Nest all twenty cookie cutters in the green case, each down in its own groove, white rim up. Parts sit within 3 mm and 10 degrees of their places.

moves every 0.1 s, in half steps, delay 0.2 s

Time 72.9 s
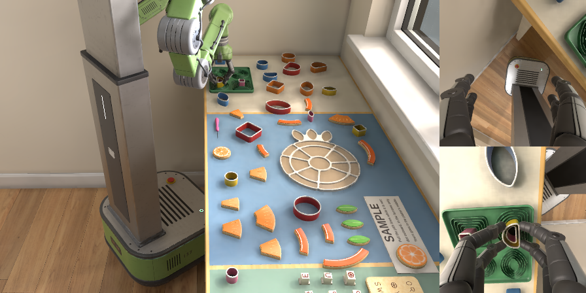C537 R504700623500600500400500500021t519482646i518518646m482520646r482481646e480658553 L457692664500600500570500428126t518574647i518426647m482426647r482574647e395651623

hold
R500500500
hold
Rt500501500i500497499m500498500r500503499
R500502500i500499500m500499500r500501500
R500504500t500499500i500501500m500501500r500499500
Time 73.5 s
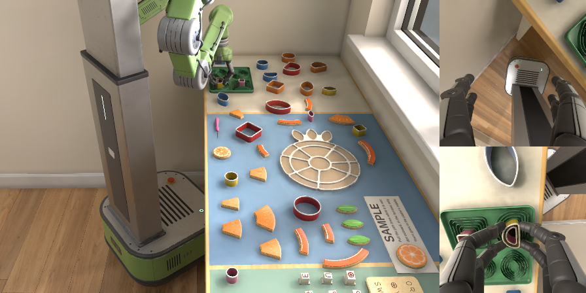C537 R504701623500600500400500500021t519481646i518518646m482520646r482481646e480658552 L457692664500600500570500428126t518574647i518426647m482426647r482574647e395651623

Rt500499500i500502500r500498500
Rt500498500i500502500m500502500r500498500
Rt500497500i500503500m500503500r500497500
R498494500t500497500i500504500m500503500r500496500
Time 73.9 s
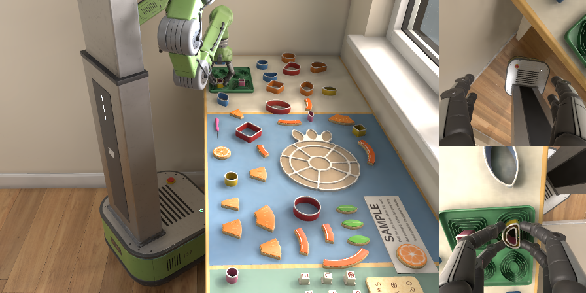C537 R504701623500600500400500500024t519480646i518520647m482521647r482480647e480658552 L457692664500600500570500428126t518574647i518426647m482426647r482574647e395651623

R498482500t500497500i500504500
R502470500
R514472501m500501500
R528480502
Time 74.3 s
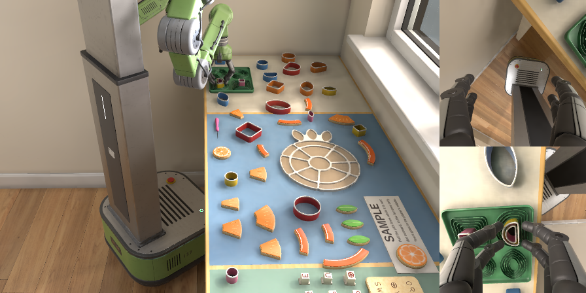C537 R504698623500600500400500500032t519476646i518524647m482524647r482476647e480657553 L457692664500600500570500428126t518574647i518426647m482426647r482574647e395651623

R552488506
R574492509
R595496514
R613498516
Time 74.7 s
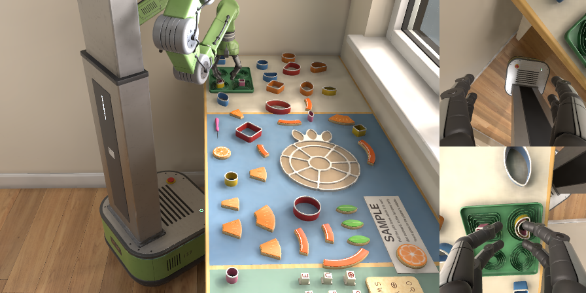C537 R514695624500600500400500500033t519476646i518525647m482524647r482476647e481654558 L457692664500600500570500428126t518574647i518426647m482426647r482574647e395651623

R628498515
R635498512
R637498503
R636498488
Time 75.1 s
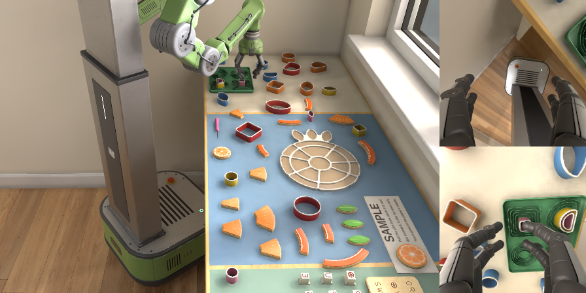C537 R539695627499600500400499500033t519476646i518525647m482524647r482476647e491653572 L457692664500600500570500428126t518574647i518426647m482426647r482574647e395651623

R626498459
R615498430
R592500404
R575498386498498498500
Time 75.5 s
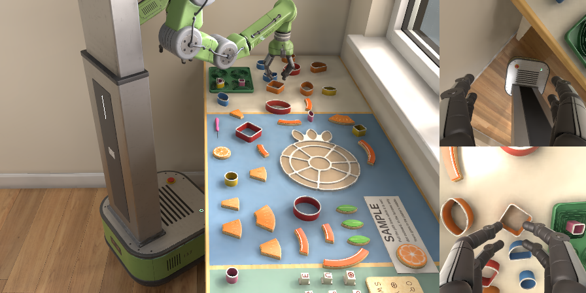C537 R566695620499600500400499500033t519476646i518525647m482524647r482476647e505650578 L457693664500600500570500428126t518574647i518426647m482426647r482574647e395651623

R559498376
R548498371
R535500373
R525502381
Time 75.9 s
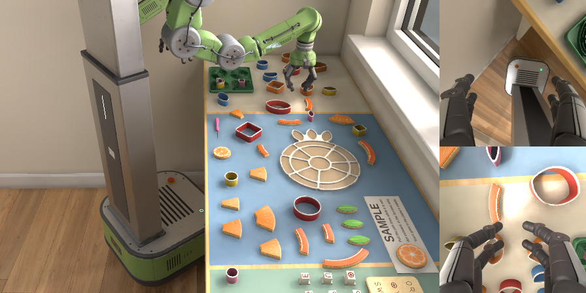C537 R580695595499600500400499499033t519476646i518525647m482524647r482476647e509649572 L457692664500600500570500428126t518574647i518426647m482426647r482574647e395651623

R516506395
R510510412e499496479
R504514437e497498485
R501514459
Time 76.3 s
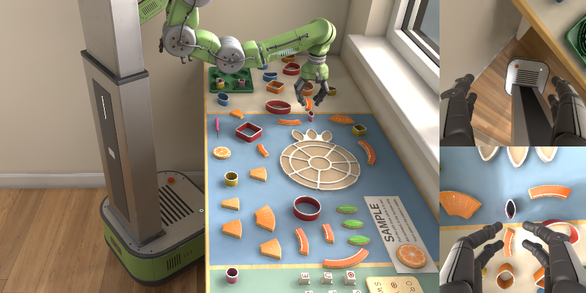C537 R584696573499600500400499499033t519476646i518525647m482524647r482476647e510648566 L457692664500600500570500428126t518574647i518426647m482426647r482574647e395650623

R499512479
R500506492
R498502498
hold
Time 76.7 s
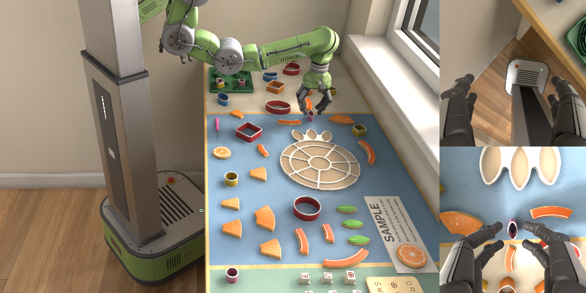C537 R585698567500600500400500499033t519476646i518525647m482524647r482476647e509649565 L457692664500600500570500428126t518574647i518426647m482426647r482574647e395650623

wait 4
R498498502
hold
hold
hold
R498512500t500505500i500495500m500495500r500505500
R498526500502498500500
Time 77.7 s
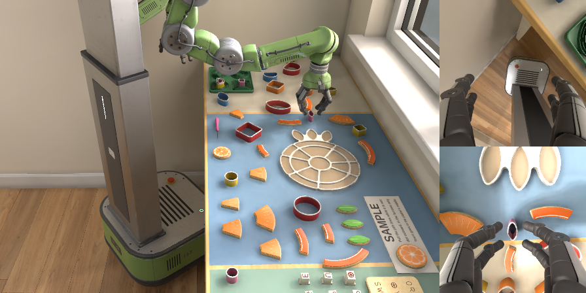C537 R585698567500600500400500499033t519476646i518525647m482524647r482476647e509649565 L457692664500600500570500428126t518574647i518426647m482426647r482574647e395650623

R498524502t500505500i500495500m500495500r500505500
R500512500t500505500i500495500m500495500r500505500
Rt500505500i500495500m500495500r500505500
Rt500505500i500495500m500495500r500505500
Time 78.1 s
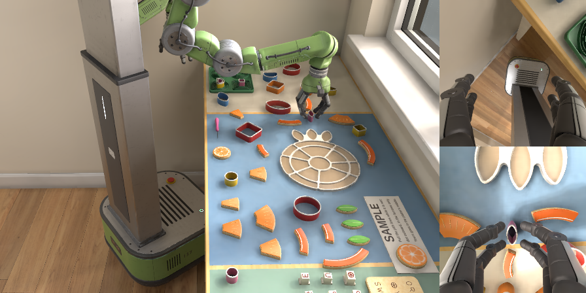C537 R585703567499600500400499498022t519481646i518520647m482519647r482481647e509651565 L457692664500600500570500428126t518574647i518426647m482426647r482574647e395650623

R498498502t500505500i500495500m500495500r500505500
Rt500505500i500495500m500495500r500505500
Rt500501499i500498499m500498499r500502499
R498498500t500503499i500495498m500495498r500505498
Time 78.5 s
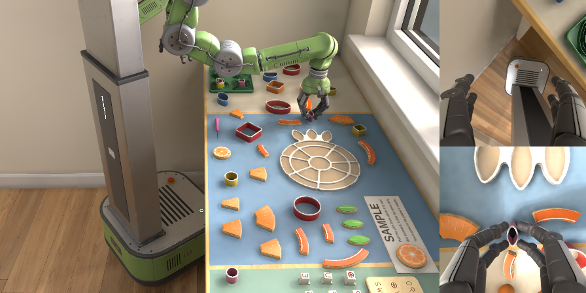C537 R585703567499600500400499498010t519488646i518514647m482514647r482487647e509651565 L457692664500600500570500428126t518574647i518426647m482426647r482574647e395650623

R498494500
R498488500
R498476500r500503499
R498464502
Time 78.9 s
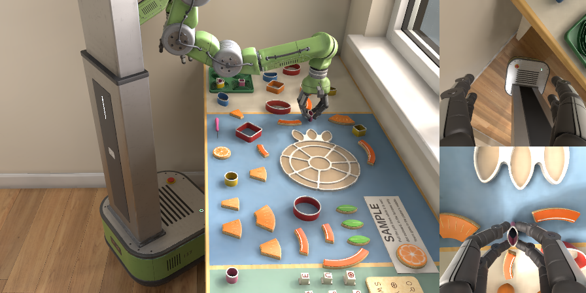C537 R585702567500600500400500498007t519489646i518512646m482511646r482489646e509650565 L457692664500600500570500428126t518574647i518426647m482426647r482574647e395650623

R497462512
R494470527
R489478549
R486482571
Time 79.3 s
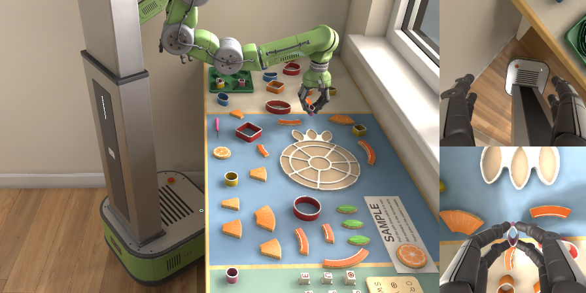C537 R584696569500600500400500498007t519490646i518512646m482511646r482489646e509647565 L457692664500600500570500428126t518574647i518426647m482426647r482574647e395650623

R481490592
R474494605
R465498615
R456498621
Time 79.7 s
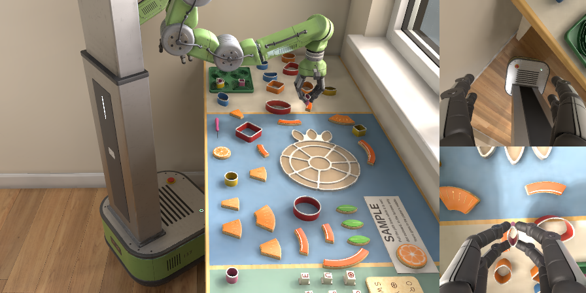C537 R581693585500600500400500498007t519490646i518512646m482511646r482489646e508647570 L457692664500600500570500428126t518574647i518426647m482426647r482574647e395650623

R448498619
R439498615
R424500606
R412500597
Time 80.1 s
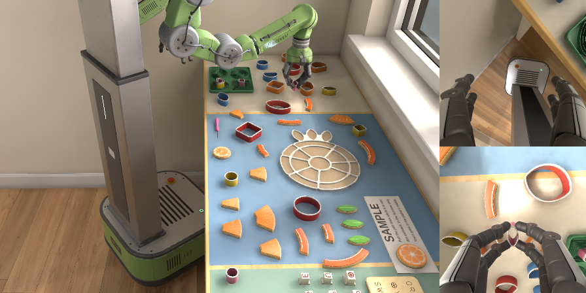C537 R572693610500600499400500498007t519490646i518512646m482511646r482489646e505649576 L457692664500600500570500428126t518574647i518426647m482426647r482574647e395650623

R399500583
R387498571502498500500
R380500557
R378500548
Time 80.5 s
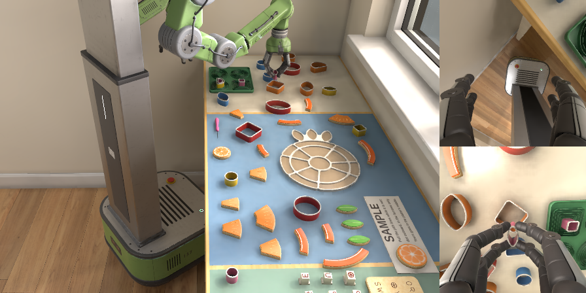C537 R553693629500600500400500498007t519490646i518512646m482511646r482489646e498651578 L457693664500600500570500428126t518574647i518426647m482426647r482574647e395650623

R381500543
R389500538
R400500534
R411500531
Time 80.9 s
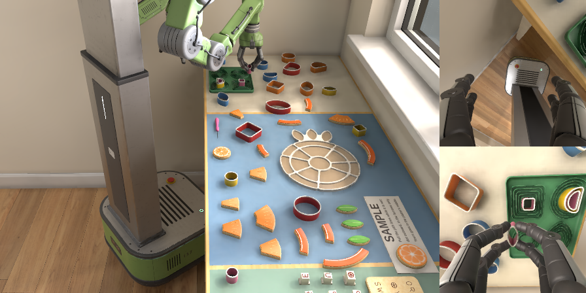C537 R528692640501600500400501497007t519490646i518512646m482511646r482489646e490653576 L457692664500600500570500428126t518574647i518426647m482426647r482574647e395650623

R426500526
R440500519
R456500514
R467500511
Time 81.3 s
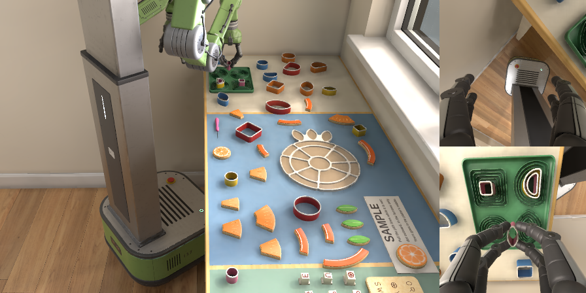C537 R510693646501600500400501497007t519490646i518512646m482511646r482489646e488655576 L457693664500600500570500428126t518574647i518426647m482426647r482574647e395650623

R478502507
R487504503
R494506501
hold
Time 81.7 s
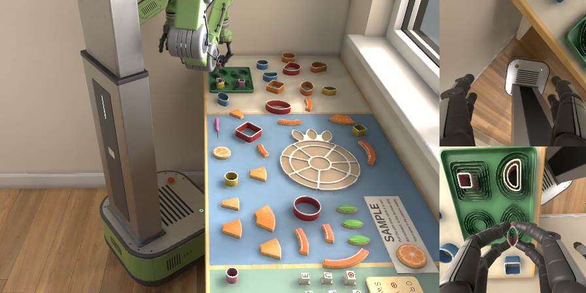C537 R504693648500600500400500497007t519490646i518512646m482511646r482489646e487655577 L457692664500600500570500428126t518574647i518426647m482426647r482574647e395650623

R498502500
hold
hold
hold
hold
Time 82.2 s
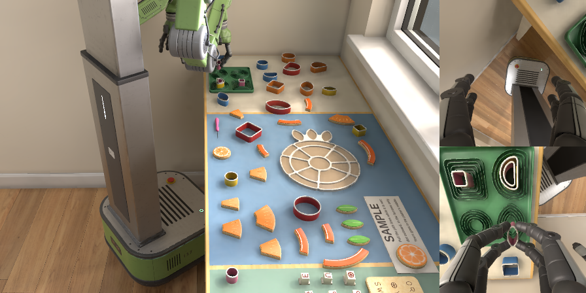C537 R503694648500600500400500497007t519490646i518512646m482511646r482489646e487656577 L457692664500600500570500428126t518574647i518426647m482426647r482574647e395650623

hold
hold
R502500498
hold
R500500498
R498500498500498500500
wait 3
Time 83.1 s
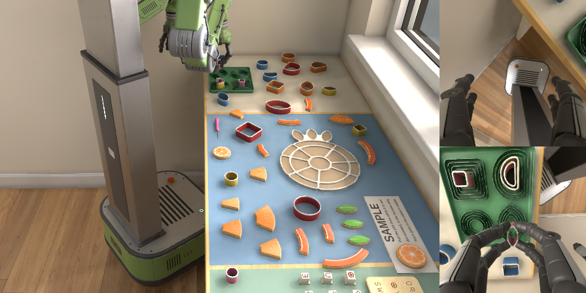C537 R503694648500600500400500496007t519490646i518512646m482511646r482489646e487656577 L457693664500600500570500428126t518574647i518426647m482426647r482574647e395650623

hold
Rt500503499m500498500
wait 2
R502500498
R504502499500498500500
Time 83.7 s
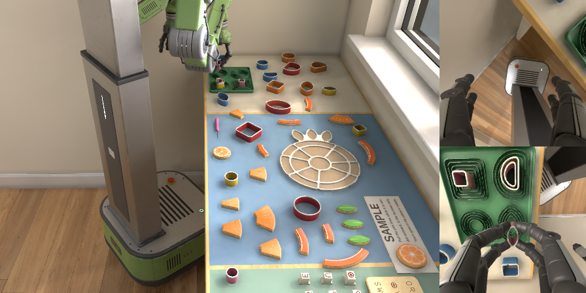C537 R503694648500600500400500496006t519490646i518512646m482511646r482489646e487656577 L457692664500600500570500428126t518574647i518426647m482426647r482574647e395650623

R504510499
R502516498500498500500
R500522498
R500524498
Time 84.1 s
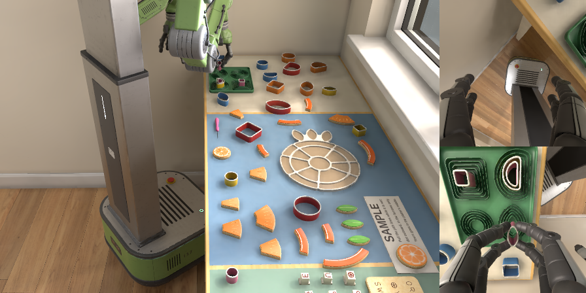C537 R504695648500600500400500495006t519490646i518512646m482511647r482489646e487657577 L457692664500600500570500428126t518574647i518426647m482426647r482574647e395650623

R500522500
R500514500
R500510498
R498506498
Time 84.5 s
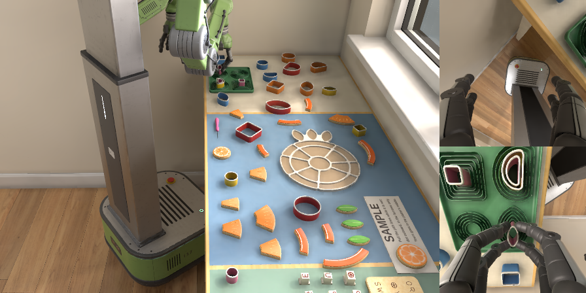C537 R504700648500600500400500495006t519490646i518512646m482511647r482489646e487659576 L457692664500600500570500428126t518574647i518426647m482426647r482574647e395650623

Re499478496
hold
Re500480498
R500500500
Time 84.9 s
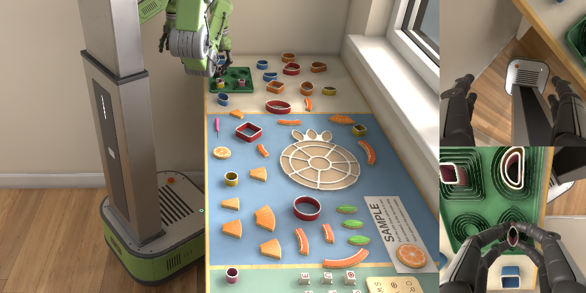C537 R504701648500600500400500495006t519490646i518512646m482511647r482489646e487659576 L457692664500600500570500428126t518574647i518426647m482426647r482574647e395650623

Rt500502499i500497499r500502500
R500502498t500501500i500499500m500499500r500501500
R500504498t500499500i500501500m500501500r500499500
Rt500498500i500501500m500502500
Rt500498500i500502500m500502500r500498500
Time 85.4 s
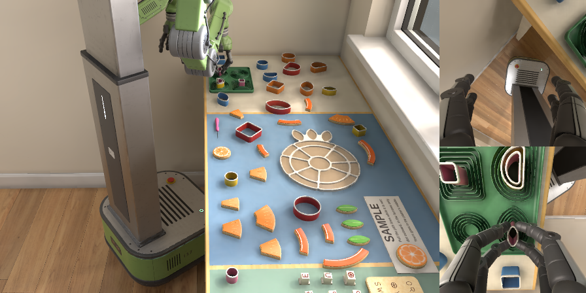C537 R504702648500600500400500495007t519490646i518513647m482512647r482489646e487659576 L457693664500600500570500428126t518574647i518426647m482426647r482574647e395650623

R500498500t500497500i500503500m500503500r500497500
R500494500t500494500i500506500m500506500r500494500
R498480500t500489500i500511500m500511500r500488500
R500470498t500485500i500515500m500515500r500484500
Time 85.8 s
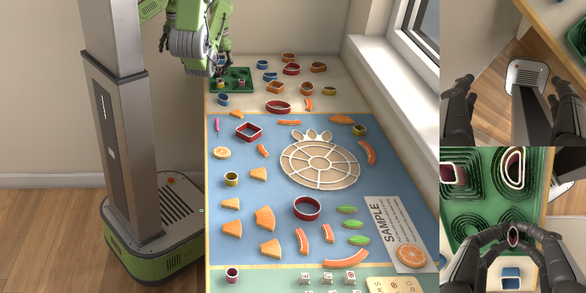C537 R504702648500600500400500495013t519487646i518515647m482514647r482486646e487659576 L457693664500600500570500428126t518574647i518426647m482426647r482574647e395650623

R512470494500506500500t500488500i500511500m500512500r500488500
R525478489500514500500
R545486484500524500500
R565490478500534500500i500501500
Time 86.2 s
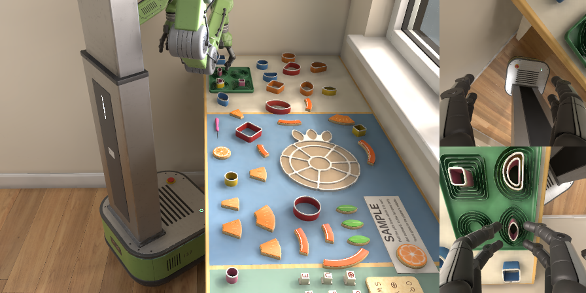C537 R506696648500600500400500498042t519471646i518529647m482529647r482471646e487657576 L457692664500600500570500428126t518574647i518426647m482426647r482574647e395650623

R584494472500544500500
R600498467498550500500
R611500464498554500500
R616500461500554500500
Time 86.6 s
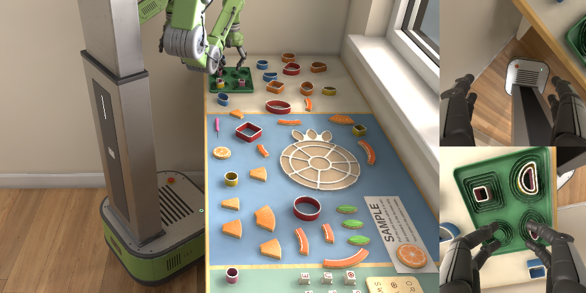C537 R520695643500600501403499524045t519470646i518530647m482530647r482470646e491656577 L457692664500600500570500428126t518574647i518426647m482426647r482574647e395650623

R620500460500554498500
R622498458498554498500
R620498460498554498500
R620498460498554498500
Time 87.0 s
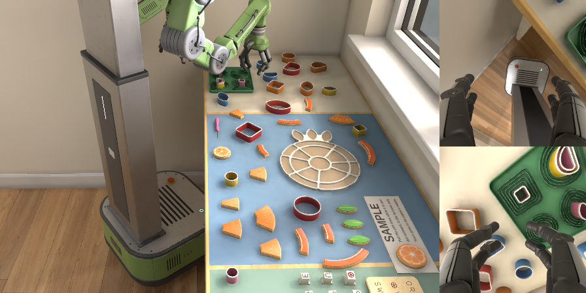C537 R545695635499600501420499560045t519470646i518530647m482530647r482470646e499656580 L457692664500600500570500428126t518574647i518426647m482426647r482574647e395650623

R620500460500552498500
R620500460500552498500
R620498460498554498500
R618498461498554498500
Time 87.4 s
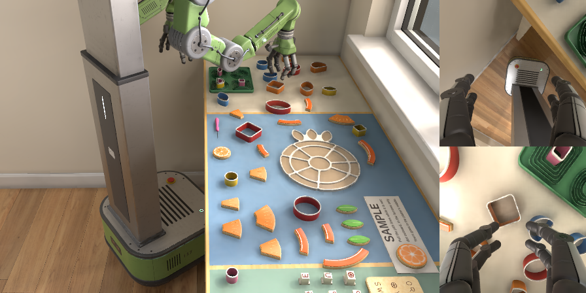C537 R571695627499600501448499586045t519470646i518530647m482530647r482470646e514655584 L457692664500600500570500428126t518574647i518426647m482426647r482574647e395650623

R613498462500554498500
R604498466500552498500
R591502472500548498500
R575506476500540498500
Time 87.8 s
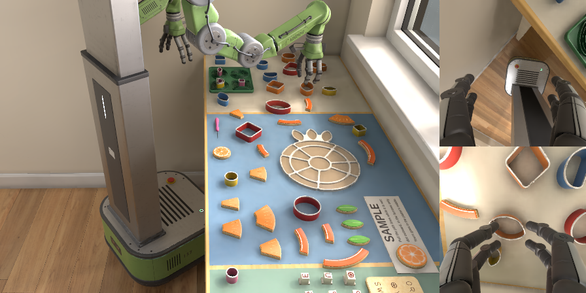C537 R595695619499600500485500599045t519470646i518530647m482530647r482470646e531650586 L457693664500600500570500428126t518574647i518426647m482426647r482574647e395650623

R553512483500528498500
R533514489499520496500
R515512495
R506506499500504498500
